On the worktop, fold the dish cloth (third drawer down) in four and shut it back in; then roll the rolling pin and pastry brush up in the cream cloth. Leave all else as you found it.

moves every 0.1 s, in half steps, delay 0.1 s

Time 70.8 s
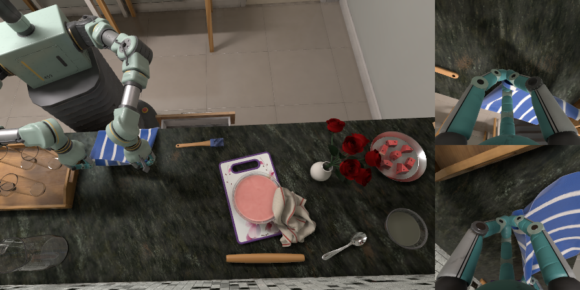C569 R362722316501599485569511572000t500497646i504506648m492502643e291666331 L420722317500599485452487413000t500504648i505496648m491494648e421660399

R499516465494500500500 L498516467
R497514507498500499500 L497512507498500499500
R495510550504500500500 L497510551503500499500
R495508578507500498500 L496508580506500500500
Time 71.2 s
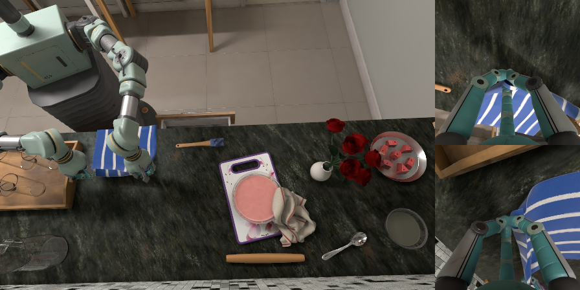C569 R362725309500598482569513571000t500497646i504506648m492502643e292668331 L420725311500598482452485414000t500504648i505496648m491494648e416664392

R497510595511500500500 L496510597511500500500
R496514602513500501500 L496514602513500501500
R496518602513500501500 L496518602514500501500
R494522601514500501500 L494522601514500501500
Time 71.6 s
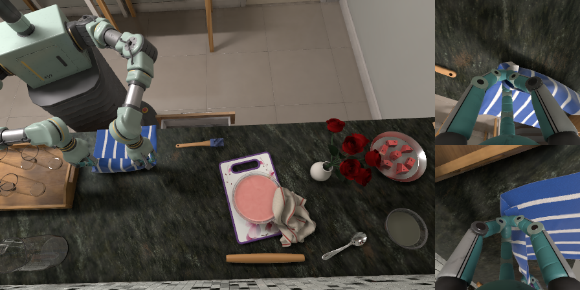C569 R362727324500599487569509572000t500497646i504506648m492502643e291670330 L420727325501599487452489413000t500504648i505496648m491494648e424662402

R494526597515500500500 L493524598514500501500e532492549
R494528592515500500500 L494526592515500500500
R494528581513500499500e512544496 L495528582513500499500
R494526569513500501500 L494526569513500501500
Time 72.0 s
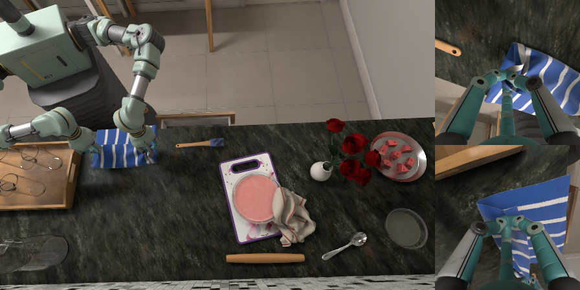C569 R361731339500600495569504572000t500497646i504506648m492502643e291673329 L419731340500600494452495412000t500504648i505496648m491494648e431660411

R495520550 L495522552
R497514533506500500500 L497514535506500500500
R496508520
hold
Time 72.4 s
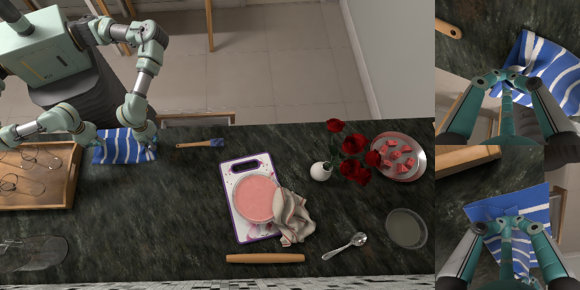C569 R361735346500600499569501573000t500497646i504506648m492502643e293678329 L419735348500600499452499412000t500504648i505496648m491494648e434661416

hold
R497496501
hold
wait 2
R497498501
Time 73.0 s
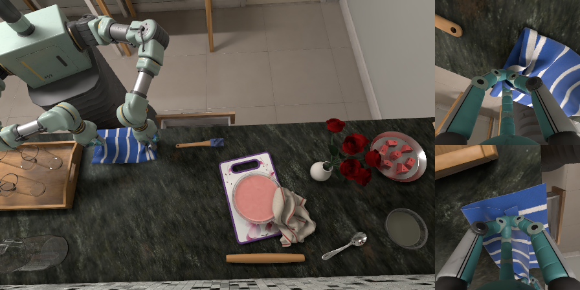C569 R361735347500600500569500573000t500497646i504506648m492502643e293679329 L419735349500600500452500412000t500504648i505496648m491494648e434661417

R497494503 L497492503500496500500
R498488506 L496486505500492500500
R496472509 L496470511500482500500
R496452516 L493452517500468500500
R496432522 L493432523500454500500
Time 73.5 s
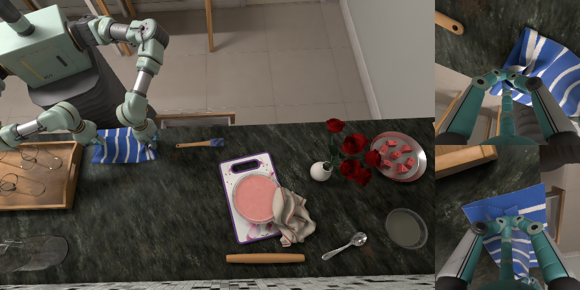C569 R361734348500600500569500573000t500497646i504506648m492502643e293678329 L419734349500600500455500411000t500504648i505496648m491494648e434660417

R497416529 L493416528500442500500
R497406533 L492406531500434500500
R497402535 L492400536500430500500
R496402542 L492402542500428500500
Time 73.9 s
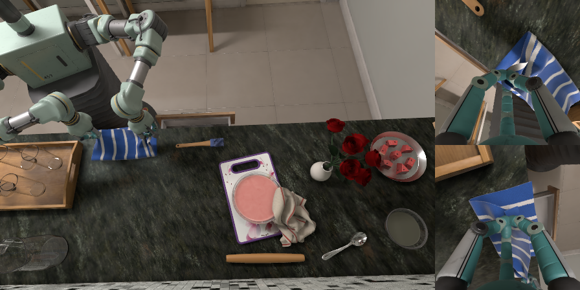C569 R361723351500600500569500572000t500497646i504506648m492502643e294671331 L418723353500600499481499402000t500504648i505496648m491494648e434654422

R496406548 L492404548500428500500
R494408558 L490408556502428501500
R494412564 L489412565502428501500
R494416569 L490414569502428501500
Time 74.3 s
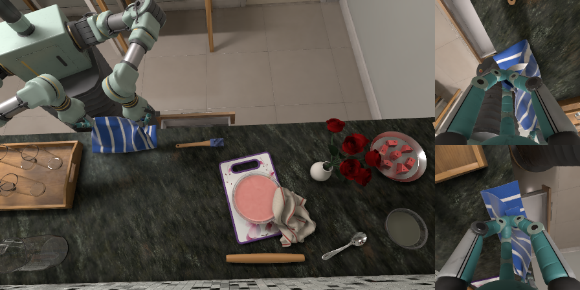C569 R361708358500600500569500572000t500497646i504506648m492502643e295660335 L418708359500600499520499402000t500504648i505496648m491494648e433648429

R495418571 L489418571500428500500
R495432567 L491432567500428500500
R495456561 L490456558501428498500
R496494548 L492494546502426501500
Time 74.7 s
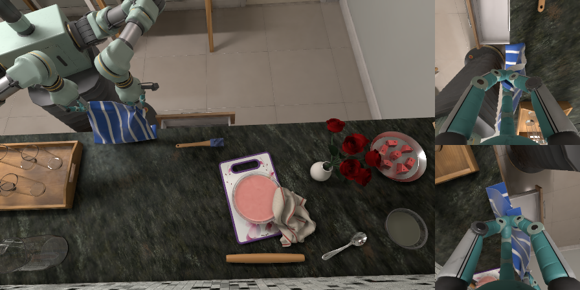C569 R360696369500600500569500573000t500497646i504506648m492502643e298652340 L416696370500600499555499417000t500503648i505496648m491494648e433642439

R496536533 L492536531502428501500e516520519
R497570518 L495568517502430501500
R497586507 L496586509500436500500
R497582503 L496580505500446500500
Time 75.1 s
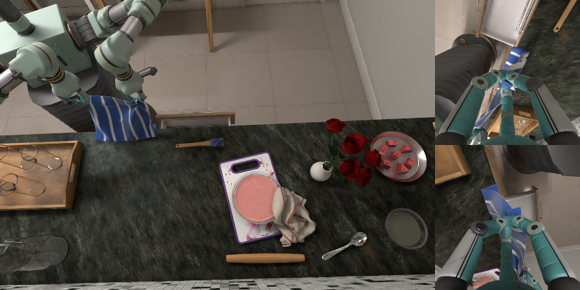C569 R360698375500600500569500573000t500497646i504506648m492502643e301653341 L416698376500600500583500444000t500503648i505495648m491495648e435644444

R497564503 L497564503500460500500
R497540503 L497540503500474500500
R497520503
hold
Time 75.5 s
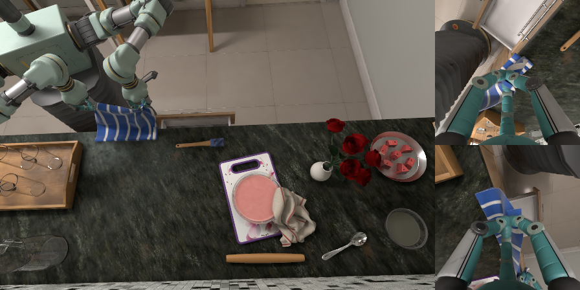C569 R360710375500600500569500572000t500497646i504506648m492502643e302661338 L416710376500600500594500466000t500503648i505495648m491495648e438650443

hold
hold
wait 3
R496486500 L497486501
R496472499 L496472499
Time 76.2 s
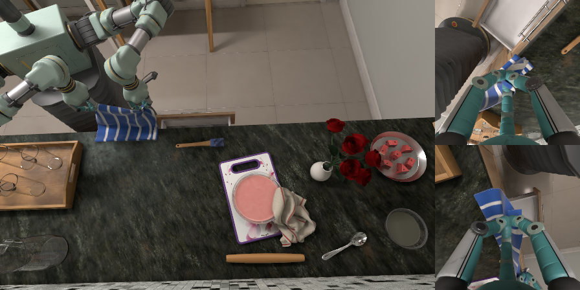C569 R360711375500600500569500573000t500497646i504506648m492502643e302662338 L416711376500600500595500468000t500503648i505495648m491495648e439651443

R496444499e496470509 L497442497
R497416497 L497416497
R498388495 L496386494
R496366494 L496366494
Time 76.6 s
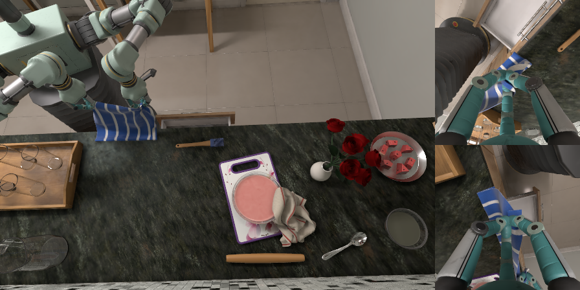C569 R360705374500600500569500572000t500497646i504506648m492502643e301658339 L416705376500600500595500468000t500503648i505495648m491495648e437648443

R495356496 L495356496
R496356500 L496356499
R496374509 L495374507
R498402516 L496400516
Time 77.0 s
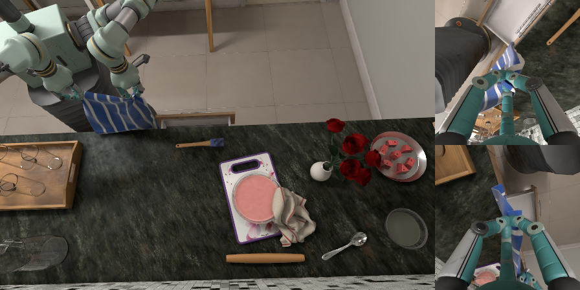C569 R360684373500600500569500572000t500497646i504506648m492502643e299643346 L416684375500600500595500468000t500503648i505495648m491495648e431637443

R497454523 L496452522e492488510
R497506525 L497504525e516518513
R497564518 L497562518
R498602510 L499602513
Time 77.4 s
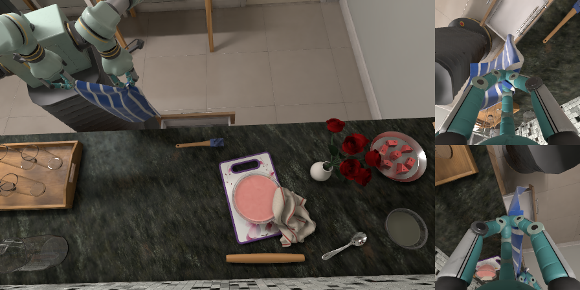C569 R360673376500600500569500573000t500497646i504506648m492502643e298636351 L415673378500600500595500468000t500503648i505495648m491495648e428633445

R498618506 L498618506
R497614503e520590454 L497614503
R494590504 L495590502
R494562504 L494562504
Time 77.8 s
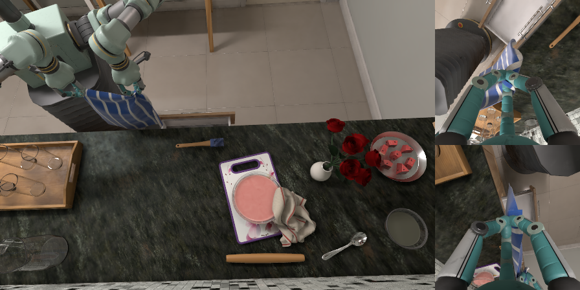C569 R361690377500600500569500572000t500497646i504506648m492502643e301647344 L416690379500600500595500468000t500503648i505495648m491495648e435643445

R494534504 L495534502
hold
L497504501
R497500501
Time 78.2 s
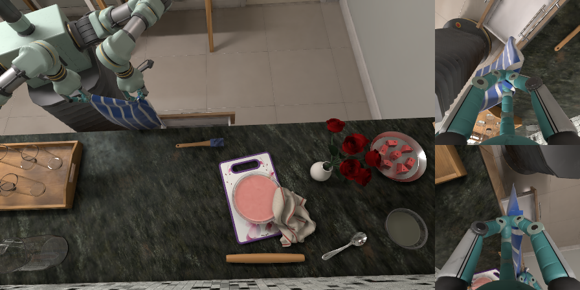C569 R360698378500600500569500573000t500497646i504506648m492502643e302654341 L416698379500600500595500468000t500503648i505495648m491495648e437647445

hold
hold
hold
hold
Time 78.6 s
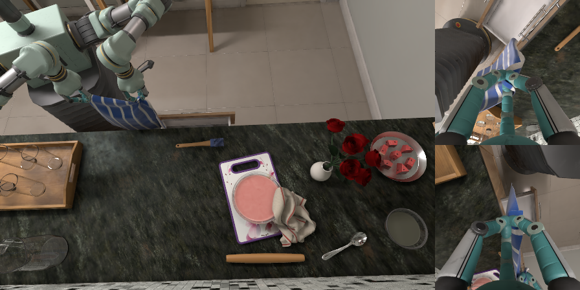C569 R360698378500600500569500573000t500497646i504506648m492502643e302654341 L416698379500600500595500468000t500503648i505495648m491495648e437647445

R504504500 L504504500
R514514497 L514512497
R534532490 L533532492
R553550486 L553548486
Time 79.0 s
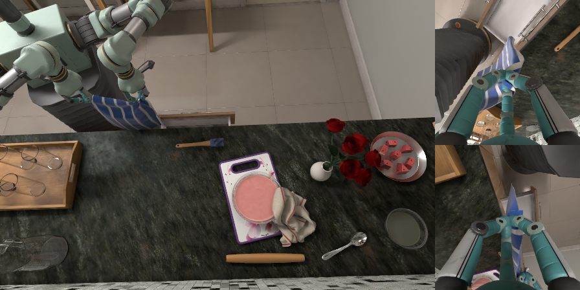C569 R361699377500600500569500573000t500497646i504506648m492502643e303654341 L417699379500600500595500468000t500503648i505495648m491495648e438648445

R565564476 L567564477
R568572469 L570570470
R550566455 L552566456
R525554441 L525554443
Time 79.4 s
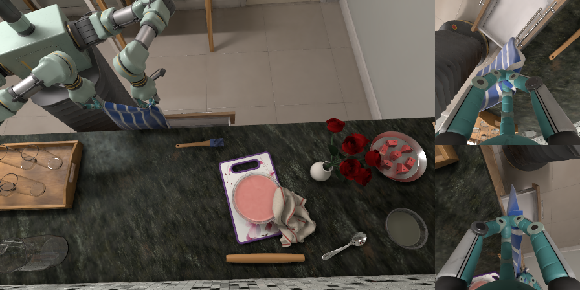C569 R370708374500600500569500572000t500497646i504506648m492502643e309660343 L426708376499600500595501468000t500503648i505495648m491495648e440653444

R493536426 L492536428
R469522415 L469522417
R455514407498500499500 L455514407496500499500
R450510403496500499500 L451510401
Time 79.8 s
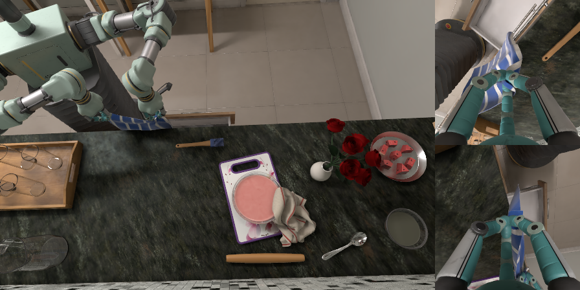C569 R373716364500600500569500573000t500497646i504506648m492502643e307665340 L428716365499600500595501468000t500503648i505495648m491495648e439656435

R454508398494500500500 L455508396492500499500
R458506393491500501500 L458506393490500498500
R464506389489500500500 L464506389487500499500
R470506387487500499500 L470506387487500499500
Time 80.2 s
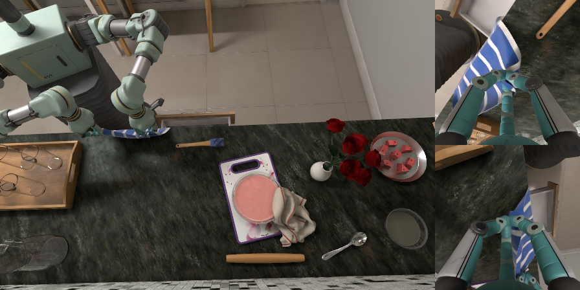C569 R366717348500600498569502573000t500497646i504506648m492502643e297665334 L422717349500600498595499468000t500503648i505495648m491495648e434656421

R475508385486500499500 L475508385486500499500
R480510382486500499500 L479510384486500499500
R486514383485500500500 L486512383486500499500
R491516382486500499500 L492516385485500500500
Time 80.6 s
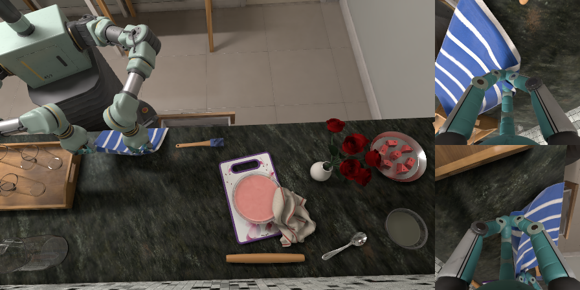C569 R362719330500600491569506572000t500497646i504506648m492502643e292665332 L418719331500600491595497468000t500503648i505495648m491495648e427659407

R495518384485500500500 L495516384485500500500
R496518386486500499500 L497518389485500500500
R498518402487500499500 L497518404487500499500
R497516426 L496516428490500498500
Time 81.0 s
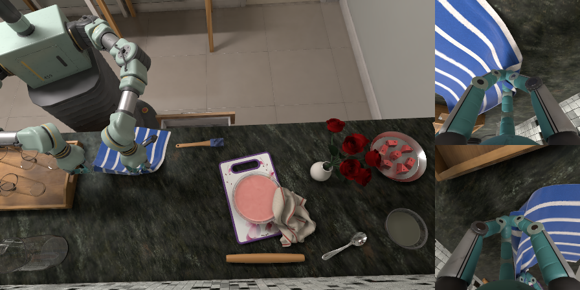C569 R362722311500599484569511572000t500497646i504506648m492502643e291666331 L417722312500599484595495469000t500503648i505495648m491495648e417664393

R497514469 L497514469494500498500
R498510510500500500500 L498512510501500498500
R499510551504500500500 L500510554504500500500
R501508580509500499500 L502508582509500499500
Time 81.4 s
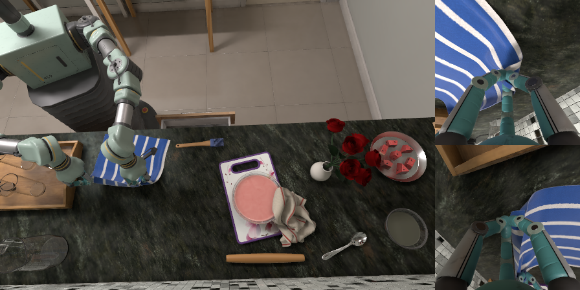C569 R361725303501598481569513571000t500497646i504506648m492502643e292668331 L417725304500598481595493469000t500503648i505495648m491495648e411668387

R500512597513500501500 L500510597511500500500
R500514603514500501500 L498514603514500501500
R498518603514500501500e504526495 L498518603514500501500e549486556
R497522600515500500500 L499522601517500500500
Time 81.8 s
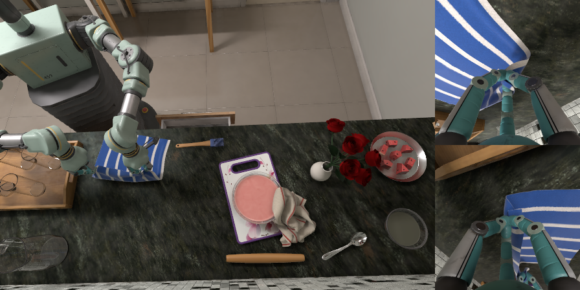C569 R362727316500599486569510572000t500497646i504506648m492502643e291669330 L417727317501599485595495468000t500503648i505495648m491495648e421666396

R497524595515500500500 L498526598515500500500
R497528589515500500500 L495526593514500501500
R496528580513500501500 L495528582513500501500
R496526569513500501500 L496524569513500501500
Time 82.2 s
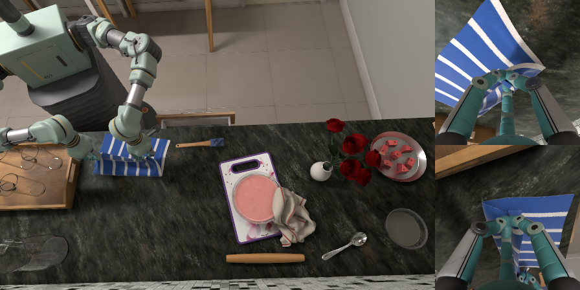C569 R362731331500600494569504573000t500497646i504506648m492502643e291674329 L417731332500600493595497468000t500503648i505495648m491495648e428664406

R495520550 L497520551
R495514535506500500500 L497514535
L496506520504500500500
hold
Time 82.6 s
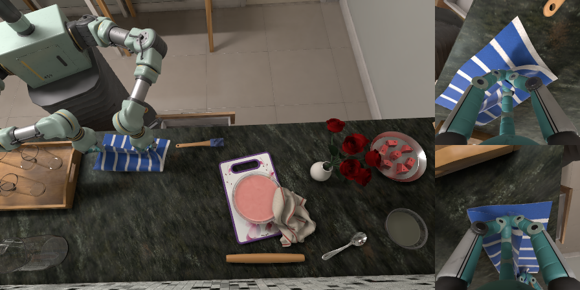C569 R362735340500600499569501573000t500497646i504506648m492502643e292677329 L417735341500600499595499468000t500503648i505495648m491495648e432665411

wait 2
L497498501
hold
R499498504
R499500504501502498500 L499498502500504500500
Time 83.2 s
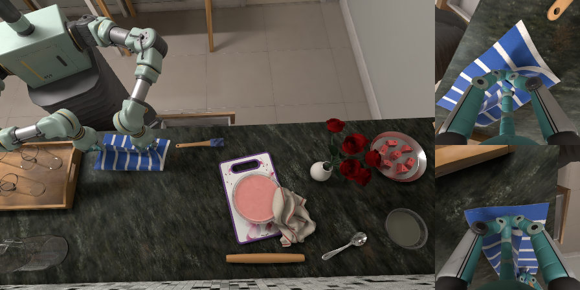C569 R362735341500600500569500573000t500497646i504506648m492502643e292678329 L417735342500600500595500468000t500503648i505495648m491495648e432665411

R501502509 L500500504500508500500
R502504516500506500500 L505504509500518500500
R507508524500508500500 L510508513500528500500
R511512532500510500500 L517512517500542500500
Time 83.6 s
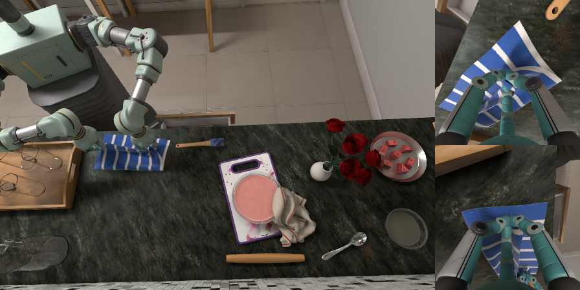C569 R362736342500600500570500572000t500497646i504506648m492502643e293679329 L418736343500600500593500463000t500503648i505495648m491495648e432665411

R514516540500512500500 L522514521500550500500
R517518543500514500500 L523516522500556500500
R516518545500514500500 L523516524500558500500
R515516543500514500500 L522514521500554500500
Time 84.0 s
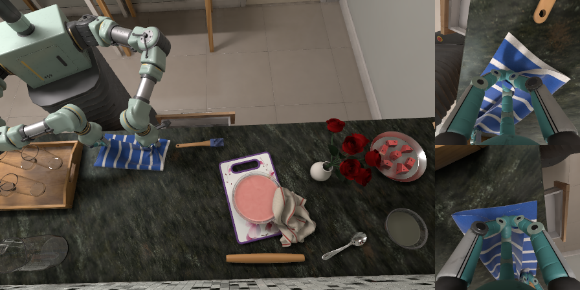C569 R365739348500600500574500567000t500497646i504506648m492502643e296681330 L422739346500600500580500440000t500503648i505495648m491494648e434666414

R511514537500510500500 L517512517500548500500
R509510527500508500500 L512508513500536500500
R505506519t500524483i469479471 L507506509500524500500t500473480i468520470m532519472
R502502512501504498500t500513490i479485481m515494490 L503502508t500484488i478514481m523513482
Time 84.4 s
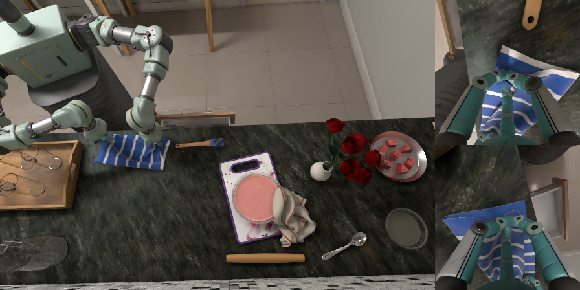C569 R367741353500600500578500562000t500497646i504506648m492502643e300683332 L425741348500600500563500422000t500503648i505495648m491494648e436667417

Rt500490499i502498494m497504500 L500500504t500508498i501501494m502501494
Rt500475502i520508499m484511504 Lt500524501i518491499m486492499
Rt500480501i522509501m483513505 Lt500520500i521489500m483489500
Rt500484501 Lt500520500i519489502m483490502
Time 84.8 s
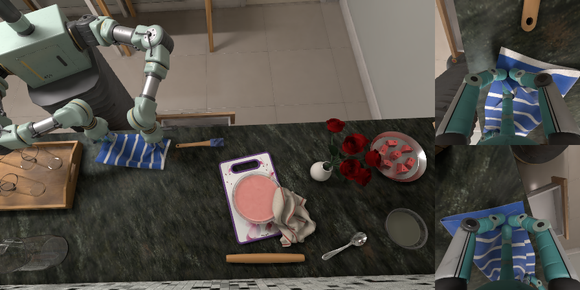C569 R368742354500600500579500561017t500481647i511508645m485508644e301684332 L425741349500600500560500420017t500518647i513493645m486492645e437668417

Ri509504501 Lt500508499i508495500m492495501
Lt500503500i502499500m498499501
Lm501500500
Lt500499500i499500500m501501500
Lt500495498i494503498m506504498
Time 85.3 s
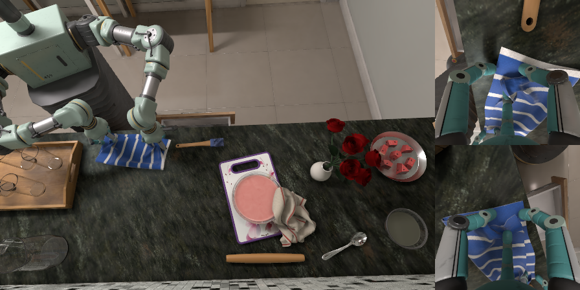C569 R368742354500600500579500561041t500471647i525515647m475514647e301684332 L425741349500600500560500420042t500529647i525486646m475485647e437668417

Lm506504498
R497496501 L497496501t500497499i496502499m504502499
R497490501 L497488501t500503501i503498501m497498501
R497480501 L497478501
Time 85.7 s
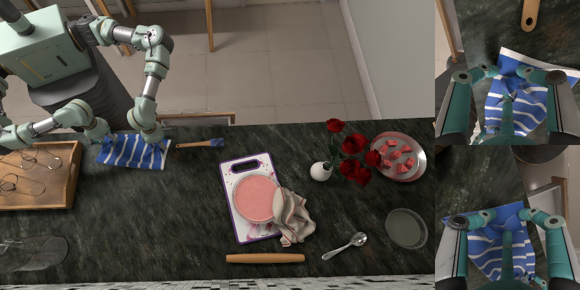C569 R368742354500600500579500561041t500471647i525515647m475514647e301684332 L425741349500600500560500420032t500525645i520488645m480488645e437668417

R499460502 L494460498
R503442503 L490442492500498500500i502499501
R512426503498500499500 L482428474502492501500m499499500
R520420504497500497500 L474420453504484501500
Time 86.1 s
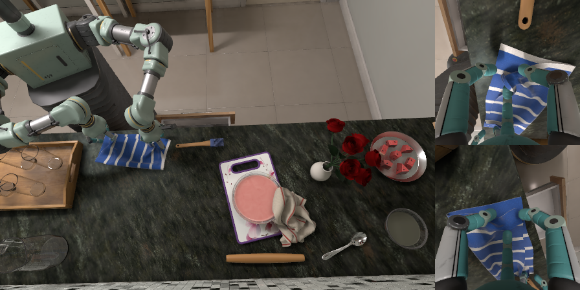C569 R368736354500600500579500561041t500471647i525515647m475514647e301681332 L425736348500600500560500420040t500528646i524486646m476486646e436665417

R533420504495500496500 L462420427505474504500
R543426504494500493500 L451424407505468504500
R546434503494500493500 L448432402505466504500
R543442504494500493500 L450444409505468504500
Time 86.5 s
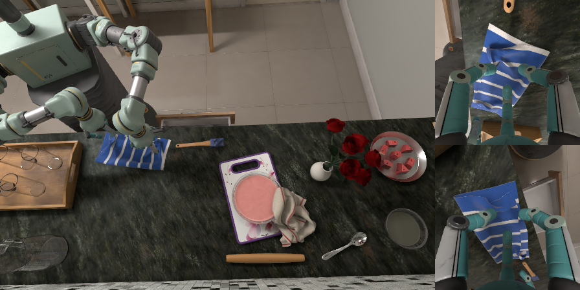C569 R374724354502600498579499561041t500471647i525515647m475514647e304672336 L420724337497600503570504429041t500528646i525485647m475486646e428660408

R533456504 L461458431505476504500
R524468505 L470470451503482503500
L482482474
hold
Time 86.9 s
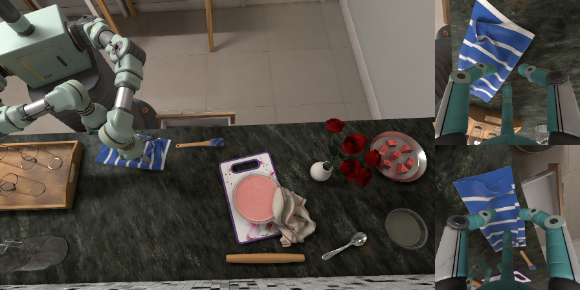C569 R379718355505600496579499561041t500471647i525515647m475514647e308667340 L414718326495600505579507439041t500528646i525485647m475486646e416658395

L494494498
hold
hold
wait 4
L496498505
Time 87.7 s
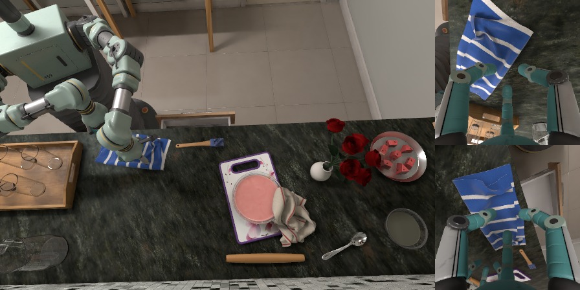C569 R380717355505600496579499561041t500471647i525515647m475514647e309666341 L413717325494600505580507440041t500528646i525485647m475486646e414658393

hold
hold
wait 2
Le498516488
Le506530491
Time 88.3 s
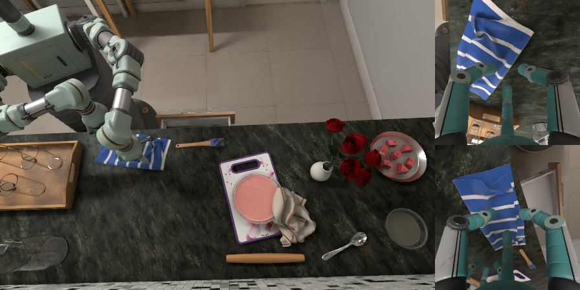C569 R380717355505600496579499561041t500471647i525515647m475514647e309666341 L413717325494600505580507440041t500528646i525485647m475486646e415658393

L495498502e509542488
Le511548489
Le508548486
Le506548485
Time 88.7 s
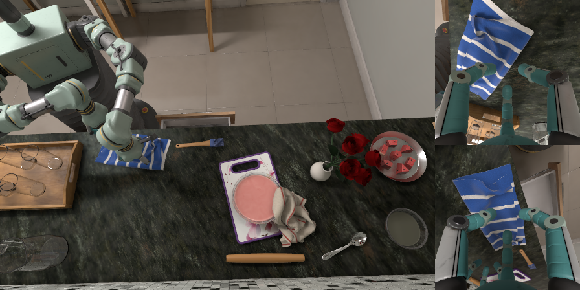C569 R380717355505600496579499561041t500471647i525515647m475514647e309667341 L413717325494600505580507440041t500528646i525485647m475486646e416663393

Le503546486
Le501548486
Le498544484
Le496544483
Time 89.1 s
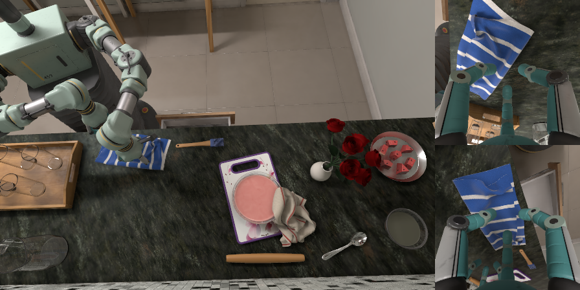C569 R380717355505600496579499561041t500471647i525515647m475514647e309667341 L413717325494600505580507440041t500528646i525485647m475486646e418671392

Le493542480
Le491540484
R499498502 L495498502501502498500
R502502501498502499500 L492502503501506498500
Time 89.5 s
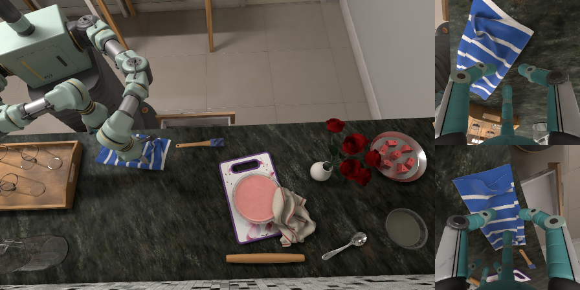C569 R380717355505600496579499561041t500471647i525515647m475514647e309666341 L413717325494600505580507440041t500528646i525485647m475486646e419676391

R509508499498504499500 L486508503501514498500
R518516498496508500500 L477516504502526501500
R527528498495512502500 L467526506504538501500
R536536497495518502500 L457536506504548500500
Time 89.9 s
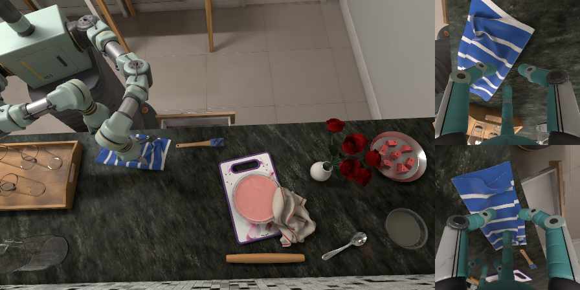C569 R381718355505600495580499560041t500471647i525515647m475514647e310667341 L412718325495600505576507435041t500528646i525485647m475486646e418678390

R543542495495520502500 L450542508504556500500
R547546495493522502500 L445546508504562500500
R547546495492522503500 L442546509506564500500
R547546495492520503500 L444548510506564500500
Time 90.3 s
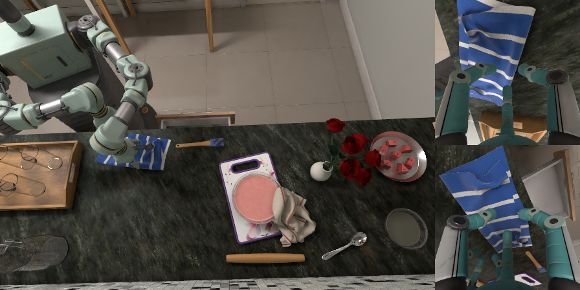C569 R388725354502600491585502552041t500471647i525515647m475514647e317671346 L405725326497600509555509417041t500528646i525485647m475486646e418681389

R497498501500500500500 L497496503500500500500
hold
hold
hold
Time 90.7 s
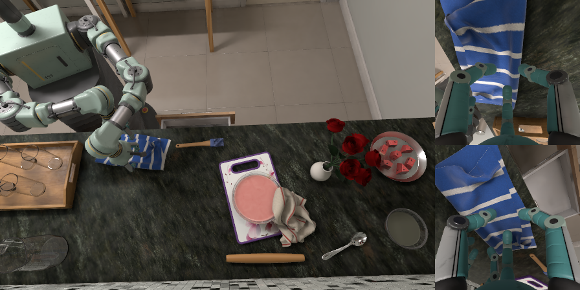C569 R391728353501599490588504548041t500471647i525515647m475514647e321672348 L402728326498599511543510410041t500528646i525485647m475486646e417682388

hold
R496496500 L501498503
R489496496501500498500 L508496507498502499500
R477494489503502497500 L516496513496504500500
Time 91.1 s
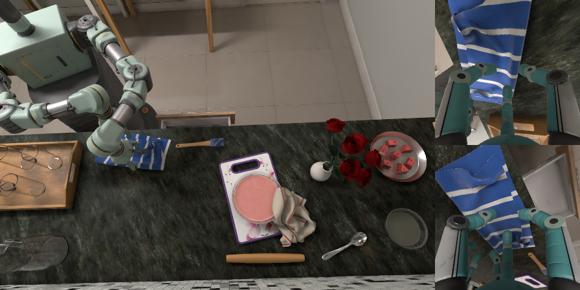C569 R390727353502600491587503549042t500471647i525515647m475514647e319672347 L403727326498599510548510413041t500528646i525485647m475486646e417681389

R456490476507504494500 L533492526492508503500
R441488464509502493500 L550490537489510506500
R434488450512496492500 L560490550486506507500
R438490445512486492500 L554490558486498507500
